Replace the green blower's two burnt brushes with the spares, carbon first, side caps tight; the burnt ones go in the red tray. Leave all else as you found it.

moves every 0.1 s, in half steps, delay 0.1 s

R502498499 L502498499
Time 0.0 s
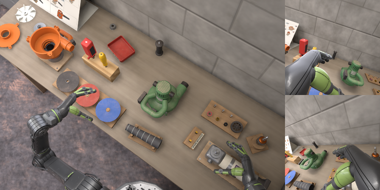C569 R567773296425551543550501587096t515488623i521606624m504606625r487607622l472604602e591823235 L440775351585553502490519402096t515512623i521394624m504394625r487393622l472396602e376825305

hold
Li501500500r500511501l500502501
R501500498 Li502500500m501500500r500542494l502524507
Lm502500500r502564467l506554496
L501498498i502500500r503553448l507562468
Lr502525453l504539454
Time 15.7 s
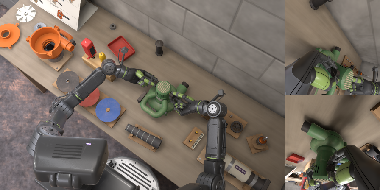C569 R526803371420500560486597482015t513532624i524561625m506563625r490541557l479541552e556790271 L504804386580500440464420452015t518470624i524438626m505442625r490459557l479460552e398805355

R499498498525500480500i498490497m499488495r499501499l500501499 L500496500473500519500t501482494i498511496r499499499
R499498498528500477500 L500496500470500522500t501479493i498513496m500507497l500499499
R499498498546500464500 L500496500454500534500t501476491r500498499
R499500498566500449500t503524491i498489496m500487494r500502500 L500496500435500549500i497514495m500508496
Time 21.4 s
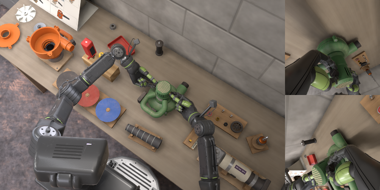C569 R526803370421500561538579549015t516532624i524561625m506563625r490540559l479540553e554799254 L505804386579500439509401512016t514469624i524439625m506439625r491460558l479461553e409793368

R497498497574500443500t500514495i499495498 L497498497428502560500t502486496i499507498
R497500497558500455500t500512496r499501499l500501499e497506476 L495496496442500545500r499499499l500499499
R499500498528502477500t500513496m500492497l500501499 L495496496472500523500t502484496i499508498m500508497
R499498498509502492500t500517495i498492498m500490496r500501499 Lt502484495i498509497r499499499l500499499
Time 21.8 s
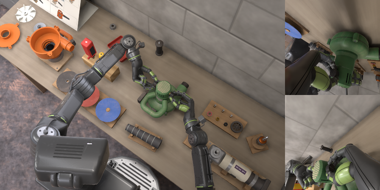C569 R526803370421500561558531575016t516531624i524562625m506563625r490541557l478541552e551803245 L504804386579500439542427554016t515470624i524438625m506439625r490459557l479460552e426783372

R498498499t500521492i498490497m500489495r500501499 Lm500507497r500499499l500499499
Rt499519494i498491498m500490496 Lt502485495i498508497m500506497r500498499
Rt498514496i499494498m500492497r500501499 Lt501486496
R499498498499500502500t499508498i499497499m500496499 Lt501492498i499504499m500503499r500499500
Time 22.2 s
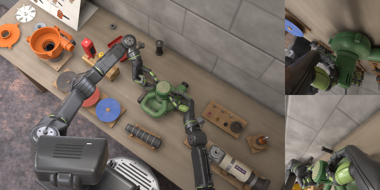C569 R525803370422500562559529575016t516531624i524561625m506563625r490542556l478542551e551803245 L504804386579500438543428554016t515470624i524438625m506439625r490458556l478458551e427782373

R499498498497500503500t500501500i500500499m500499500r500499500 L498498499503500497500t500499500i500501500m500501500r500501500
R499498498494500505500t501499500i500502500m500502500r500499500 L498498499506500495500t500502500i500498500m500498500
R498498499491500508500t500497500i500504500m500504500 L499498498509500492500t500504500i500496500m500496500r500501500e489500503
R498498499475498520500t500495499i500506500m500506499r500499502l500499501 L499498498525500480500t500506500i500493500m500493500r500501502l500501501
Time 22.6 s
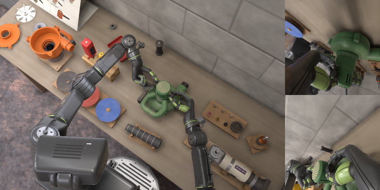C569 R526803370422500562558533574020t516529624i524563625m506564625r490542556l478542551e551803245 L504804386579500438541426552020t515472624i524436625m506437625r490458556l478458551e426782373

R498496499451500539500t499494500i500506500m500505500r500499506l500499504 L498500499550500459500i500493500m500493500r500503503l501503503
R500496500431502556500t499496500r500499505l500499503 L498500499570500442500t500503500i500496500r500501506l501502505
R500496500423502560500l501499505e528466552 L498498499578500436500m500498500
R500496500421500562500r500500502l500500503 L498498499578498436500r500500504l500500503
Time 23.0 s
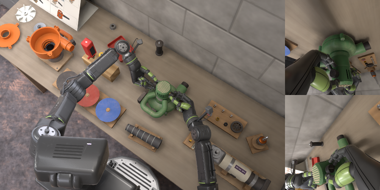C569 R526803370422499562541575552031t515524624i524569625m506570625r490541561l478540554e553801249 L504804386578500438513402517032t515476624i524430625m506430625r490460560l479461554e415788371

R501498498423500562500r500500502l500500503 L498498499578498436500l500499503
R499500498423500562500r500500502l500500502 L500498500578500436500r500500502
R498500499423498562500r500500502 L500498500577500438500r500500502l500500502
R500498500423498562500r500500502 L498498499577498438500r500500502
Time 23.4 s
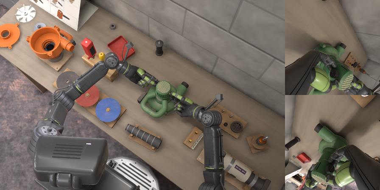C569 R526803370422500562499600499031t515524624i524570625m506570625r490540563l478540558e557793262 L504804386578500438468414460032t515477624i524430625m506430625r490460564l478460558e400799363

R499498498426500559500r500500502l501500501 L499498498575498439500r500500502
R499500498431500556500r500500502 L501498498570500442500l501500501
R499500498434500553500l500499501 L501498498567500443500
R499500498437500550500l500499501 L501498498564498446500e554546431
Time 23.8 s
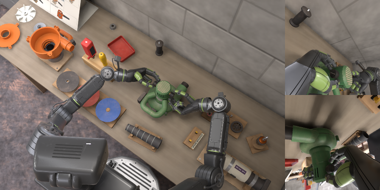C569 R526804370422500562459575448031t515524624i524570625m506570625r490540566l479540559e555788278 L504804387578500438441467426032t515477624i524430625m506430625r490460566l479461559e396809349

R499500498458500535500 L501498496544498463500
R499500498483500514500 L499498496519500487500e528512477
R499498498 L499498498505500497500
hold
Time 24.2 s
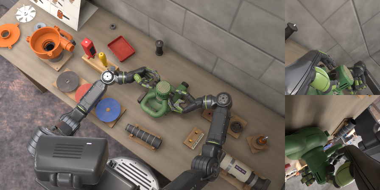C569 R526804370421500562446550432031t515524624i524570625m506570625r490540566l479539560e551785286 L504804387579500438438500421032t515477624i524430625m506430625r490460566l479461559e404816339

hold
R499498498502500499500t500503500i500498500m500496500 L499498498499500502500t500497500i500504500m500503500
R500498500505498497500t500504500i500496500m500495500 L499498496497500503500t500496500i500505500m500505500
R501498498506498495500t500504500m500495500 L497498495496500505500t500496500i500505500
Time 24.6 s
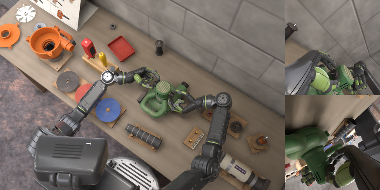C569 R526804370421500562447551432029t515525624i524569625m506568625r490540566l479539560e551785286 L504804387579500439439499421029t515475624i524431625m506431625r490460566l479461559e404816338

R499498498506500495500t500504500i500496500m500495500 L499498498494500505500t500496500i500505500m500505500
R499498498508502494500t500503500i500496500m500496500 L498498499492500506500t500496500i500505500m500505500
R499498498514500489500t500503500i500496500m500500499 L499496498486500511500
R499498498533500472500t499500500i500501500m500499499 L499496498467500528500t501495499i499503499m500502499
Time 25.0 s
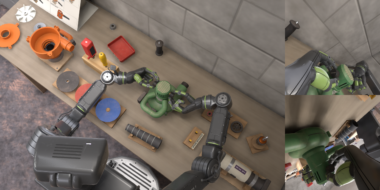C569 R526804370421500561449557435020t515529624i524564625m506564626r490540566l479539560e552785285 L504804386579500439439492421020t515472624i524437626m506437625r490460566l479461559e403815339

R501498498553500455500t501511497i499496499m500493497r500500498l500500499 L501498498447500545500t503482494i498509496m499507496r500499498l500500498
R501496498566500447500t502522493i498491497m499487496r500500497l501500497e525516437 L499498498434500553500t504472489i497514495m499512494r500500497
R501496498574500443500t502527489i498488496m499486494 L498498499426500559500t504475490i498512495m499511495l500500497
R501498496577500440500t501527489i498489496m499485494r500500497l501501497 L499498502423500562500t504475491i498514496m500511496r500500497
